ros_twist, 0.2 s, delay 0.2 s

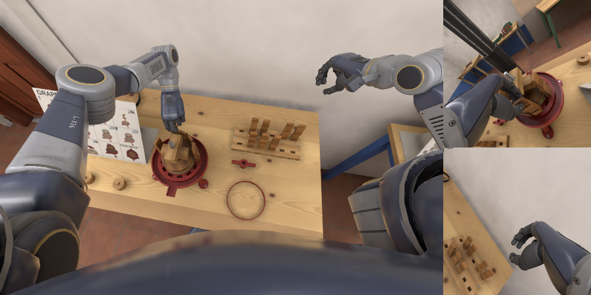R 467 -342 408, 17 4 -98, 96 20 17, 16, tips 15 31 124, 24 63 125, 6 62 125, -10 40 66, -22 39 59. L 482 138 224, -14 -1 -99, 99 0 -14, 7, tips 15 -35 124, 23 -57 125, 7 -57 126, -10 -43 56, -22 -42 51. Base. Head -5 65. Camera 95 -7 844, 42 -4 -91, -9 -100 0

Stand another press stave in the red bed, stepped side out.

right_twist: {linear: {x: 0.000, y: 0.000, z: 0.000}, angular: {x: 0.00, y: 0.00, z: 0.00}}
right_gripper: {position: 0.016}
right_thumb: {thumb_x: 0.000, thumb_y: 0.000, thumb_z: 0.000}
right_index: {index_x: 0.000, index_y: 0.000, index_z: 0.000}
right_middle: {middle_x: 0.000, middle_y: 0.000, middle_z: 0.000}
right_ring: {ring_x: 0.000, ring_y: 0.000, ring_z: 0.000}
right_little: {little_x: 0.000, little_y: 0.000, little_z: 0.000}
left_twist: {linear: {x: 0.000, y: 0.000, z: -0.002}, angular: {x: 0.00, y: 0.00, z: 0.00}}
left_gripper: {position: 0.015}
left_thumb: {thumb_x: 0.000, thumb_y: 0.006, thumb_z: 0.001}
left_index: {index_x: 0.000, index_y: -0.006, index_z: 0.000}
left_middle: {middle_x: 0.000, middle_y: -0.005, middle_z: 0.000}
left_ring: {ring_x: 0.000, ring_y: 0.000, ring_z: 0.000}
left_little: {little_x: 0.000, little_y: 0.000, little_z: 0.000}
cmd_vel: {linear: {x: 0.000, y: 0.000}, angular: {z: 0.00}}
head: {pan: 0.00, tilt: 0.00}
